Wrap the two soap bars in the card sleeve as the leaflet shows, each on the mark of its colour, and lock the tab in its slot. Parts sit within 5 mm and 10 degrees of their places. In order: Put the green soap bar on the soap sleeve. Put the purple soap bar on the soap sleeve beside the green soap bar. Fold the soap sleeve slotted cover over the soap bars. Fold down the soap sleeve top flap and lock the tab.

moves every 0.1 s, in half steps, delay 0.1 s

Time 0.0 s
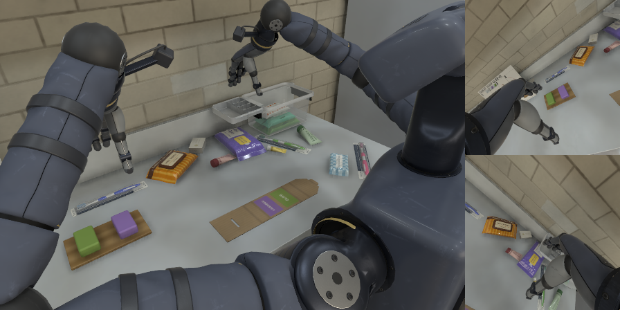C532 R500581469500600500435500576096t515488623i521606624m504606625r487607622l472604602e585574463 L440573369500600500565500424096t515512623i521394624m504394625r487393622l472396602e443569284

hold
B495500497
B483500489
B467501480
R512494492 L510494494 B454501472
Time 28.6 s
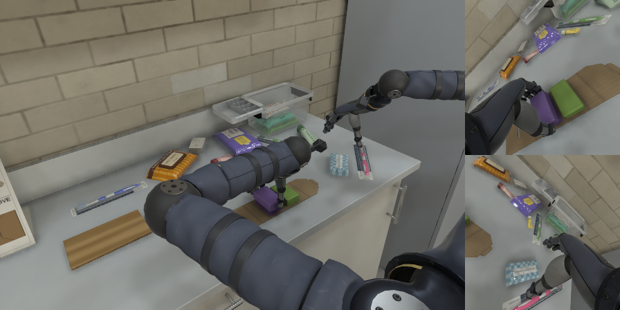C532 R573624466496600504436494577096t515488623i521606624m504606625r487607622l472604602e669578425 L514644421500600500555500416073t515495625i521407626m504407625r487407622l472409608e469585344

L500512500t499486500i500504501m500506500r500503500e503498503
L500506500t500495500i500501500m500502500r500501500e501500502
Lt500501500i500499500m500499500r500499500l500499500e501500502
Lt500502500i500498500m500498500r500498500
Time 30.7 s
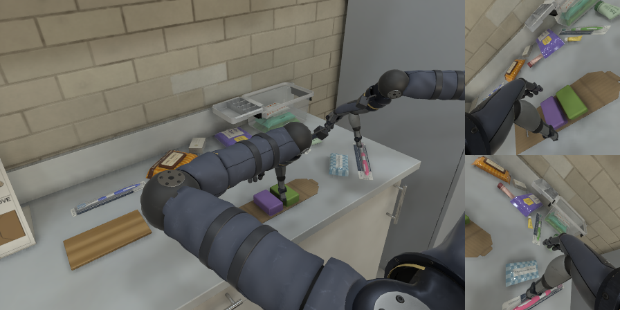C532 R573624466496600504436494577096t515488623i521606624m504606625r487607622l472604602e669577425 L514634421500600500555500416094t515508624i521399626m504399625r487398622l472399604e469580343

Lt500502499i497498499m500528494r500519499l501508503
Lt500503499i495496498m501551473r501549484l504536503
Lt500503499i495495498m502547457r502556459l507557483
Lt500503499m501526461r503538448l505549459
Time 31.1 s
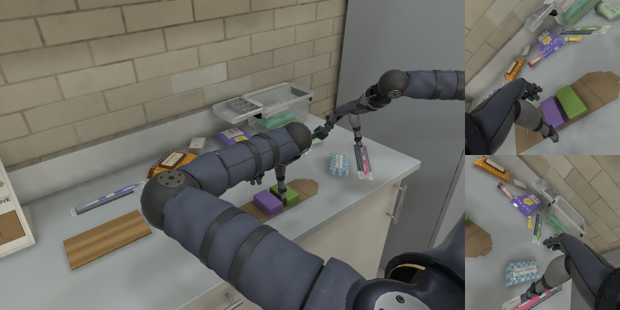C532 R573623466496600504436494577096t515488623i521606624m504606625r487607622l472604602e669577425 L514635421500600500555500416080t515510624i518399626m505430617r487422619l474413609e469580343

Lm501508479l504523454
Lm501502493l500503473
Lm500501495r500500496l500499490
Lm500500496l500499497
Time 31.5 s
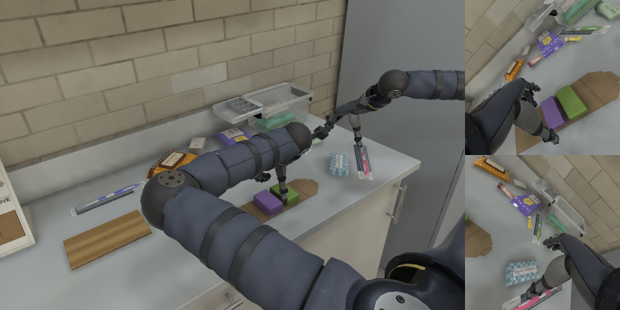C532 R573623466496600504436494577096t515488623i521606624m504606625r487607622l472604602e669577425 L514635421500600500555500416072t515512623i515394624m506457578r490460568l479462563e469580343

Ri499500500m500493500r500499500
Ri497500500m500467494r500480501l501492504
Ri495500500m501445473r501448487l503463506
Ri495500500m502450457r502438457l507439486
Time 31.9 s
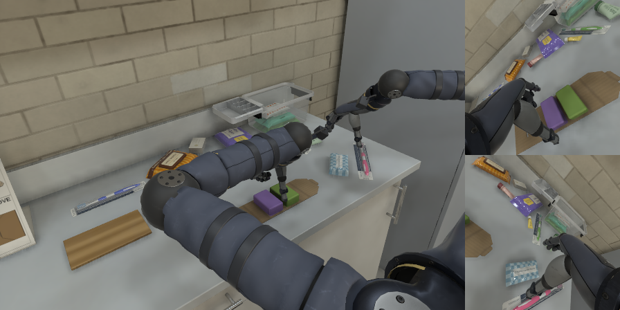C532 R573623466496600504436494577096t515488623i520606624m504594625r487601622l472603603e669577425 L514635421500600500555500416072t515512623i515394624m506457574r490460567l478461560e469580343

Rm502473461r502459447l506447460
Rl504474456
Rm500498493r501499488l500497474
Rm500499495r500500498l500500492
